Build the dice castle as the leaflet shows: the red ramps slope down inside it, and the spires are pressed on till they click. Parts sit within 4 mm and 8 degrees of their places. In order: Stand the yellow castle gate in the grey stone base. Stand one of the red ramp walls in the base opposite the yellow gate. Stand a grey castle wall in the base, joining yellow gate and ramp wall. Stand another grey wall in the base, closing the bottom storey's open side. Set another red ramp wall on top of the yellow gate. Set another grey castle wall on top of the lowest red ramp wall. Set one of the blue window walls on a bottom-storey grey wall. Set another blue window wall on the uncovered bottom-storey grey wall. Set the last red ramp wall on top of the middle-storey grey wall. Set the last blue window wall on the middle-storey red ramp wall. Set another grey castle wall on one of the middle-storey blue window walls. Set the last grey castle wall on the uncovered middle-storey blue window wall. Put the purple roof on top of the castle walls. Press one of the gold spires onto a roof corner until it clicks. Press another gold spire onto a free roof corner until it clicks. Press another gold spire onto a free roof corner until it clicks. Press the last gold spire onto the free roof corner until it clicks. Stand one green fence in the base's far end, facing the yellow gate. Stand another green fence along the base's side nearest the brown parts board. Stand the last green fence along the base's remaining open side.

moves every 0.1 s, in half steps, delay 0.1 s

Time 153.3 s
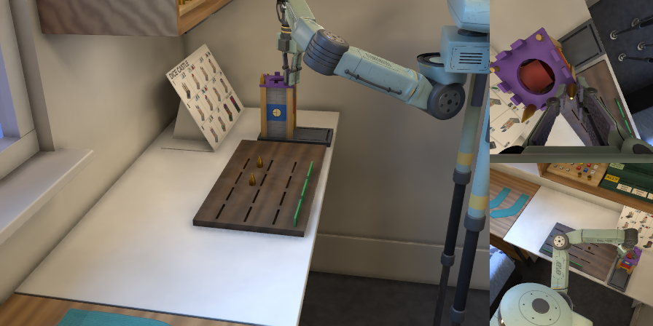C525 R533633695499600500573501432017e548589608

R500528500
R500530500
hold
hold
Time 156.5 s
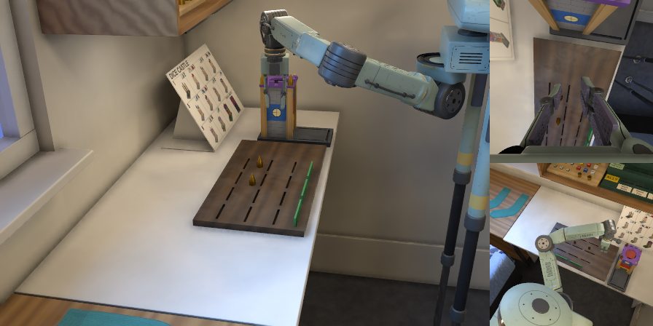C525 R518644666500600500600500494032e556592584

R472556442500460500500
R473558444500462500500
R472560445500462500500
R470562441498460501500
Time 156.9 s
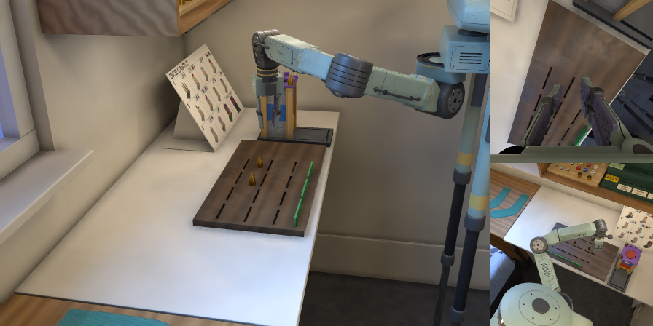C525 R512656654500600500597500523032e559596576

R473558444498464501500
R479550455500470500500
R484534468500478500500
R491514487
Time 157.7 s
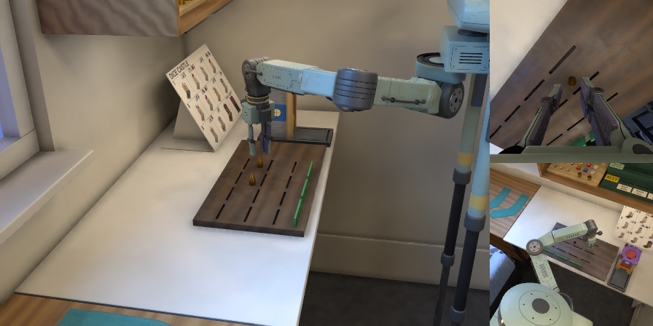C525 R505670640500600500586500551032e561602570

R503540501
R501548502
R501544502
R501528502
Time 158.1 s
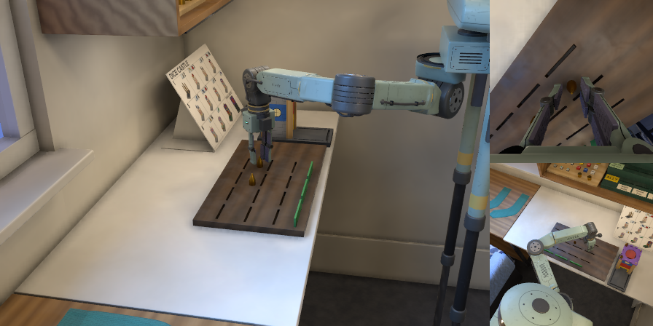C525 R506678641500600500586500551032e560605570

R500510500501498502500
hold
R500498500500500500468
R500500500
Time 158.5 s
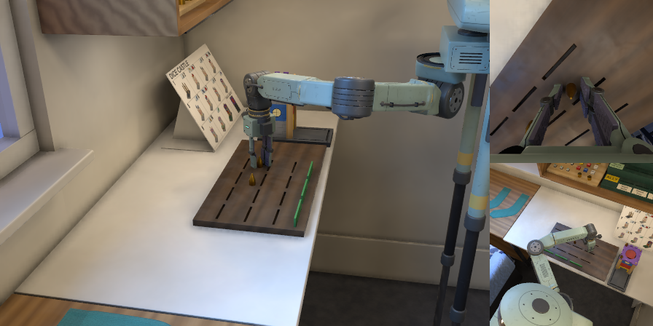C525 R506680641500600500586500552032e560606569

hold
hold
hold
hold
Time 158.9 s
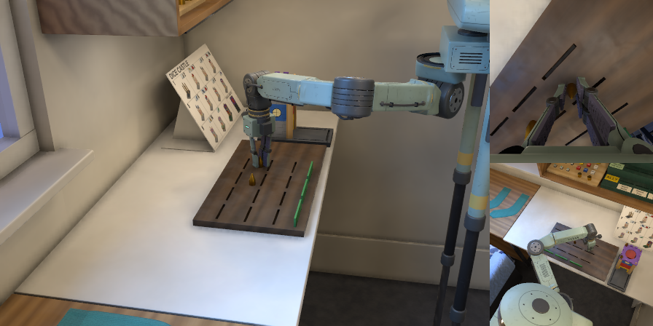C525 R506680641500600500586500551017e560606569

hold
hold
R500496500
R501476502500498500500
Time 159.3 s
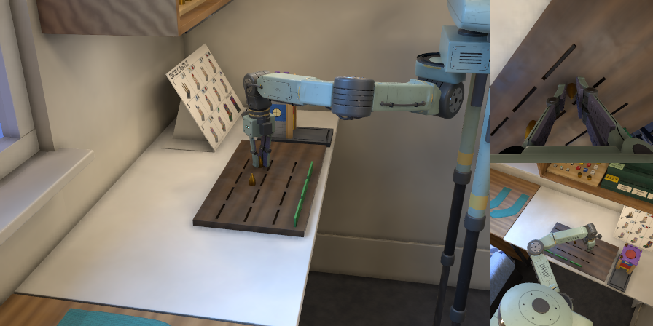C525 R506680641500600500586500551017e560606569

R500452509500494500500
R504430529500486500500
R508418550500476500500
R511418564500468500500e484466542
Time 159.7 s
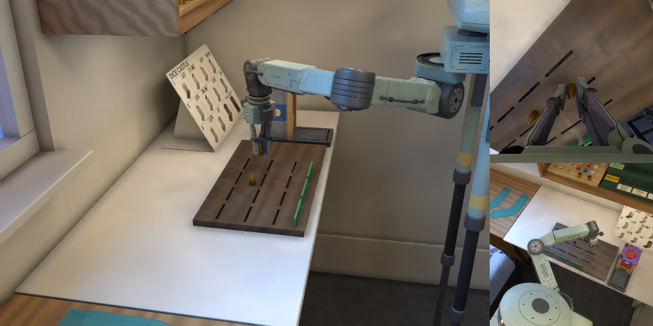C525 R506669645500600500582500558017e560602571

R510420571500464500500e476480546
R510426571500462500500e477476552
R510426571500462500500e476478555
R510424571500462500500e476486558
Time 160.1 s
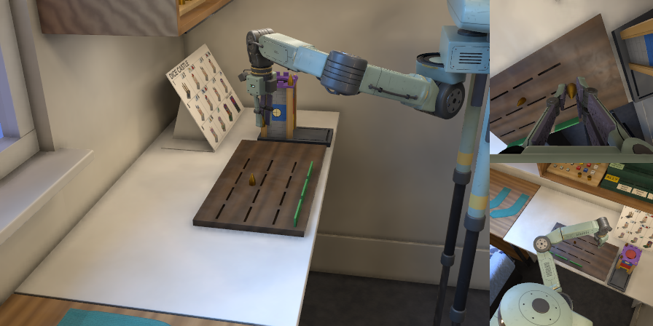C525 R509652660500600500563500578017e556595581

R511422573500462500500
R511422573500464500500
R511422573500464500500e488470569
R511428573500462500500e486486568
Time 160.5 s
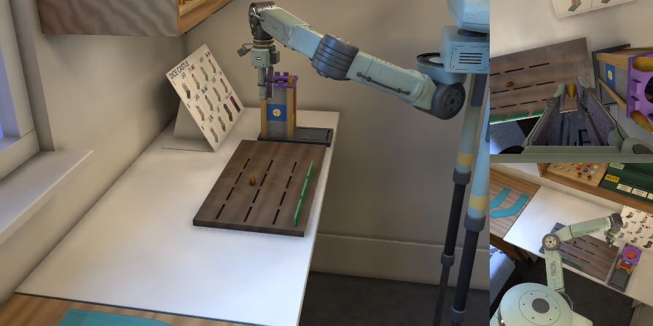C525 R511635675500600500540500592017e552589594

R513434577500462500500e489480575
R512448579500464500500
R511460587500462500500
R508484590501462502500
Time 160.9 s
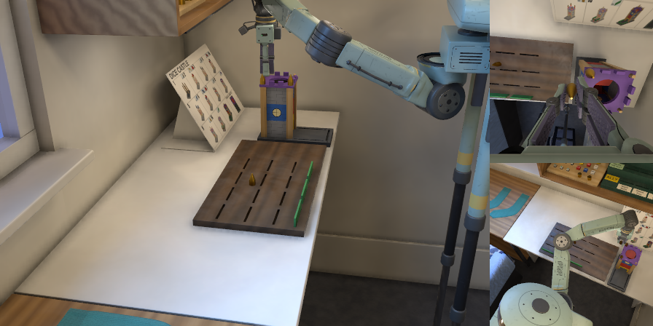C525 R514622692500600500513500599017e550584611

R506504596501462502500
R506524596501464502500
R505536597500464500500
R503536580501470502500
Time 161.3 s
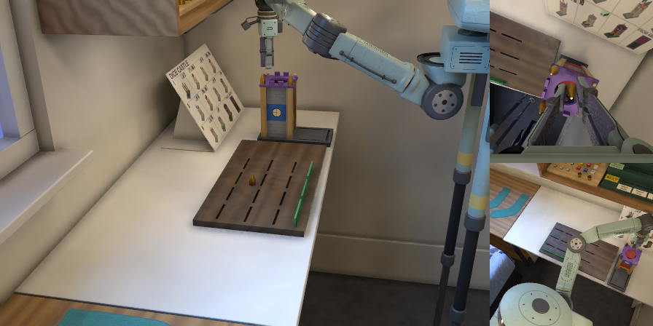C525 R516624712500600499485501599017e550583630

R502528557503478501500
R499514530
R498506510
R500502500500500500500
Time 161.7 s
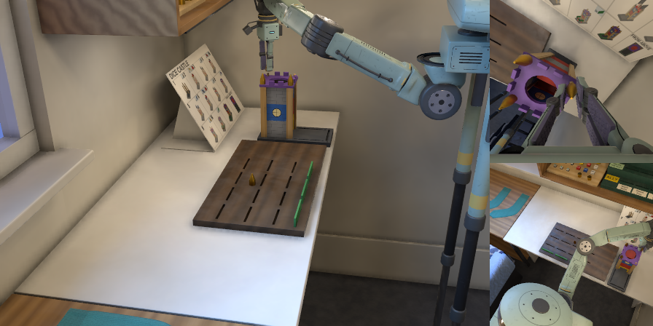C525 R516628723500600500471500596017e550586642

R502500499
R500500500
R498504501
R497510499
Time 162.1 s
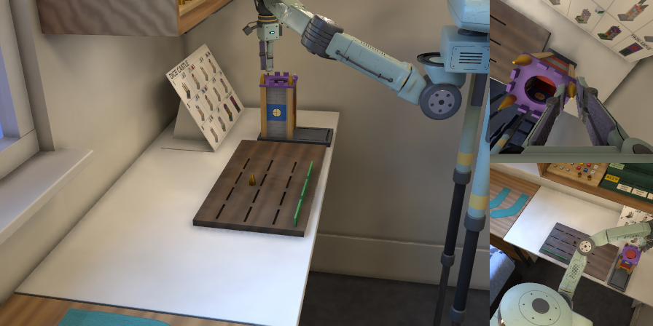C525 R516629723500600500471500596017e550586642

R499512498
R499512498
R500508500
hold
